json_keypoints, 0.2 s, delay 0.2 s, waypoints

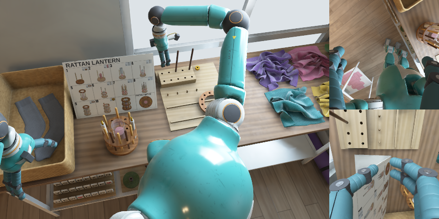R 424 -393 279, -17 0 -99, -82 56 14, 19, tips 0 -19 145, 12 18 147, -12 17 147. L 327 274 495, 0 -1 -100, 27 -96 1, 126, tips 0 75 145, 12 -74 147, -12 -74 147. Base. Camera -57 245 1162, 30 -42 -85, -78 -63 4
{"right": {"points": [444.1, -392.5, 397.5, 439.9, -403.8, 276.5, 408.0, -382.1, 281.8], "thumb": [0.0, -18.6, 145.1], "index": [11.5, 17.6, 146.8], "middle": [-11.5, 17.3, 146.7]}, "left": {"points": [327.4, 274.3, 615.0, 347.3, 203.3, 495.4, 307.5, 343.8, 494.6], "thumb": [0.0, 75.1, 145.4], "index": [11.5, -74.1, 146.5], "middle": [-11.5, -74.1, 146.5]}, "base": [0.0, 0.0, 0.000]}

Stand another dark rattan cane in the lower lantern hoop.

{"right": {"points": [463.6, -486.0, 400.4, 459.6, -497.3, 279.4, 428.4, -474.2, 284.6], "thumb": [0.0, -18.7, 145.0], "index": [11.5, 17.4, 146.7], "middle": [-11.5, 17.2, 146.8]}, "left": {"points": [326.7, 273.7, 616.2, 346.7, 202.8, 496.6, 307.2, 343.4, 495.8]}}
